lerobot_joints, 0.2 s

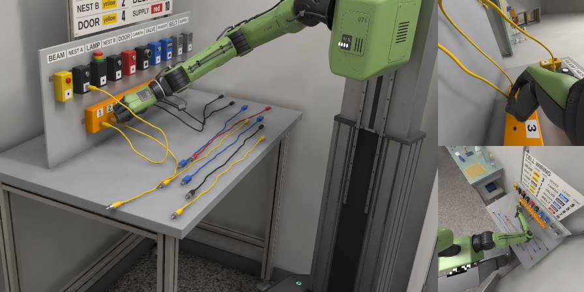R joints -18 62 93 -23 22, 482 -554 81, 36 -59 -72, 93 30 22, 0, tips 18 39 105, 20 50 106, 6 43 72, -10 40 64. Torso joints 773. Base. Camera 1352 712 676, -66 -63 -40, -71 70 6
{"j1.pos": -18.1, "j2.pos": 61.6, "j3.pos": 93.0, "j4.pos": -22.5, "j5.pos": 22.0, "grip.pos": 0, "thumb_x.pos": 17.7, "thumb_y.pos": 39.3, "thumb_z.pos": 104.6, "index_x.pos": 19.9, "index_y.pos": 49.8, "index_z.pos": 105.6, "middle_x.pos": 6.0, "middle_y.pos": 43.2, "middle_z.pos": 71.7, "ring_x.pos": -9.9, "ring_y.pos": 40.3, "ring_z.pos": 64.0, "t1.pos": 773.2, "forward.pos": 0.0, "left.pos": 0.0, "turn_left.pos": 0.0}

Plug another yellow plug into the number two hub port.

{"j1.pos": -18.0, "j2.pos": 61.5, "j3.pos": 92.9, "j4.pos": -22.4, "j5.pos": 21.9, "grip.pos": 0, "thumb_x.pos": 19.8, "thumb_y.pos": 55.1, "thumb_z.pos": 95.4, "index_x.pos": 22.7, "index_y.pos": 34.8, "index_z.pos": 95.7, "middle_x.pos": 6.0, "middle_y.pos": 43.2, "middle_z.pos": 68.2, "ring_x.pos": -9.9, "ring_y.pos": 40.3, "ring_z.pos": 60.6, "t1.pos": 773.1, "forward.pos": 0.0, "left.pos": 0.0, "turn_left.pos": 0.0}
